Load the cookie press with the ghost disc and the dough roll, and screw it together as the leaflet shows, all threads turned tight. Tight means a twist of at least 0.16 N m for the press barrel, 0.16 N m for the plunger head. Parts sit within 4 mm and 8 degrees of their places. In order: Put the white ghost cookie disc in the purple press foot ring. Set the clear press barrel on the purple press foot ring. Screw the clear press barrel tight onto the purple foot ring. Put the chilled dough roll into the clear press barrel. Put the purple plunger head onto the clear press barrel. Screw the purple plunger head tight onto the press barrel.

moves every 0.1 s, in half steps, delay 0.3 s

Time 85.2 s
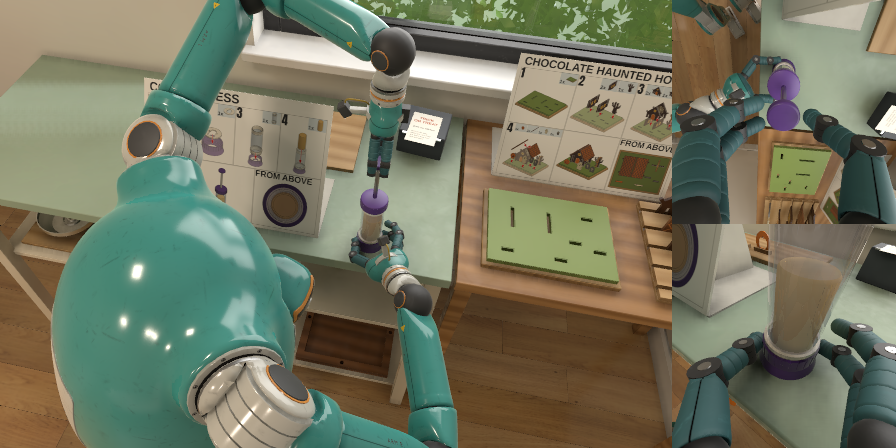C551 R523729430468531590591485538058t500472647i512554646m488540647e544711302 L526673432500600500503500600038t500528645i512472647m488473646e464611474

L500500500500466500500
L500500500500488500500
hold
hold
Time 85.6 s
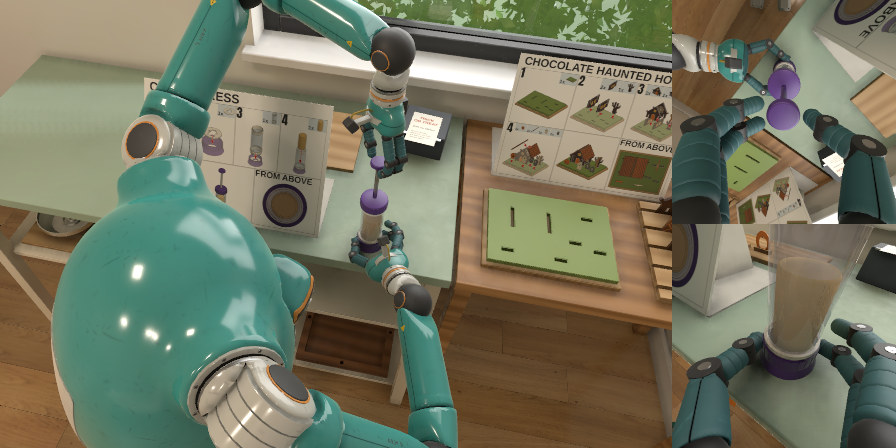C551 R523729430468531590591485538058t500472647i512554646m488540647e544711302 L526673432500600500450500586038t500528645i512472647m488473646e463607473

Lt500497500i500504500m500503500
L500500500500502500500t500496500i500505500m500504500
hold
L502500499t500496500i500505500m500504500
L502500499500502500500t500496500i500505500m500504500
Lt500499500i500505500m500504500
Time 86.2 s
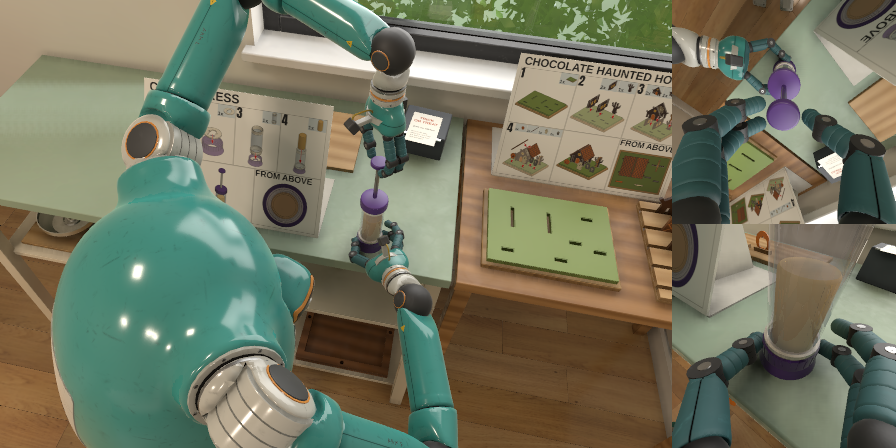C551 R523729430468531590591485538058t500472647i512554646m488540647e544711302 L526673432500600500448500585034t500526645i512475647m488475646e463607472

Lt500501500i500499500m500501500
L500500500500504500500t500490497i500508497m500506498
L500500500500516500500t500478491i500515494m500514495
L501500502500534500500t500471487i500522491m500520492
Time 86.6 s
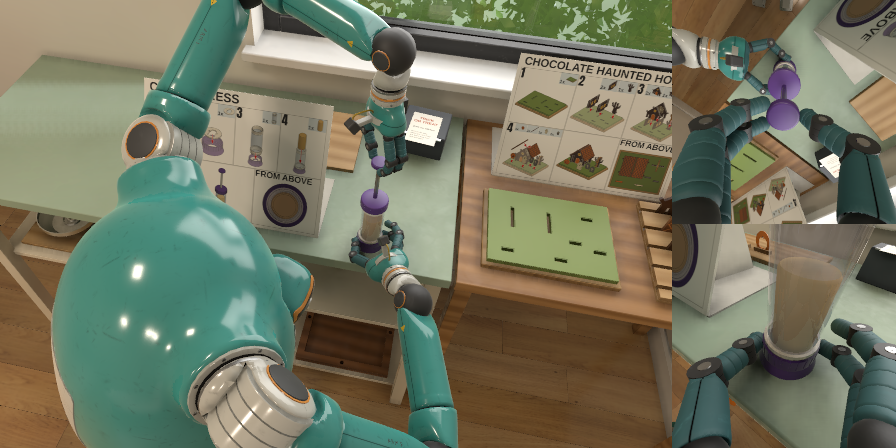C551 R523729430468531590591485538058t500472647i512554646m488540647e544711302 L527673432500600500449500586028t500524645i512479647m488479646e463607472

L501500502500566500500
L500500500500596500500i500522492m500521492
L500500500502610499500e503516509
L500500500501612497500
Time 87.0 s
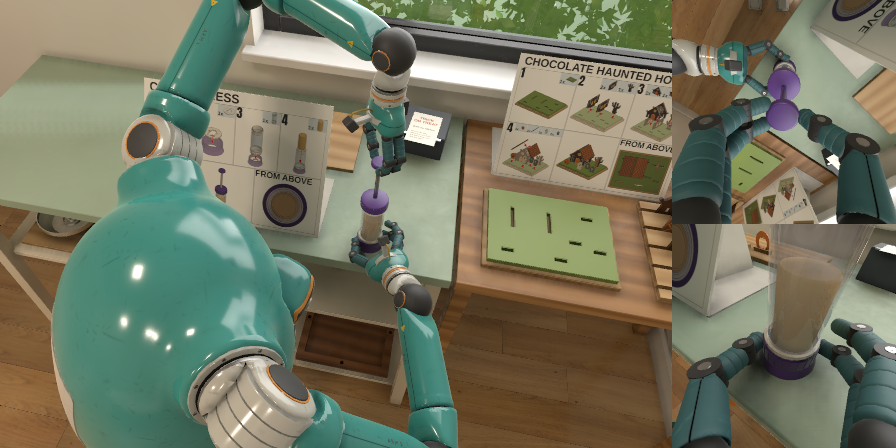C551 R523729430468531590591485538058t500472647i512554646m488540647e544711302 L527673432500600500460500592024t500521644i512479646m488480646e464608473

L500500500502610499500
L498500501502610499500
L500500500502612499500e504512505
L500500500502612499500
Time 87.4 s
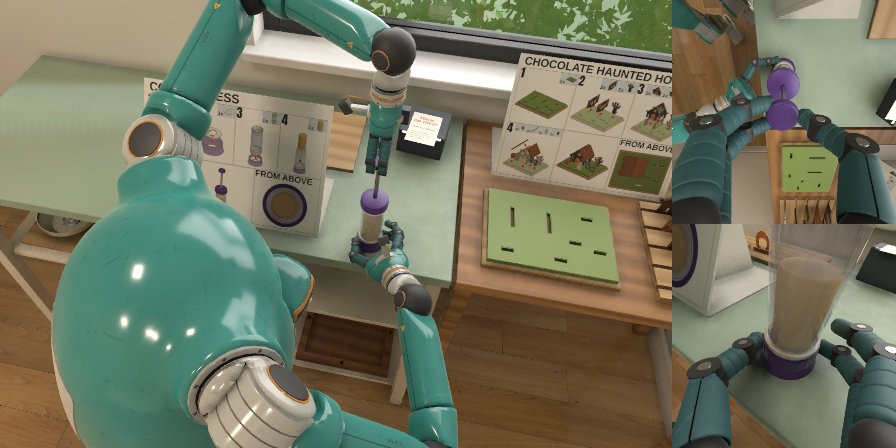C551 R523729430468531590591485538058t500472647i512554646m488540647e544711302 L527674432500600500534500594024t500521644i512480646m488480646e465612475

L500500500502612499500
L500500500500612500500
L500500500499610498500
L500500500501610497500e504514505
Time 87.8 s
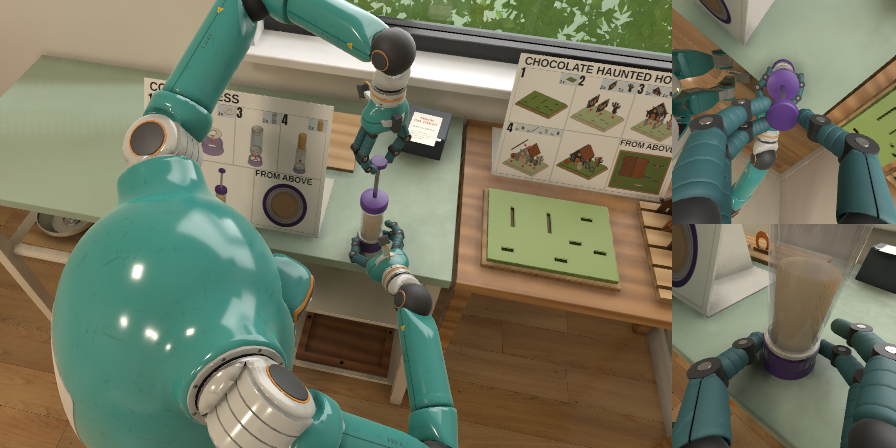C551 R523728430468531590591484538058t500472647i512554646m488540647e544711302 L527674432500600500592500539024t500521644i512480646m488480646e466616476

L500500500501612497500
L500500500502612499500
L500500500502612499500
L500500500500612500500e504514505
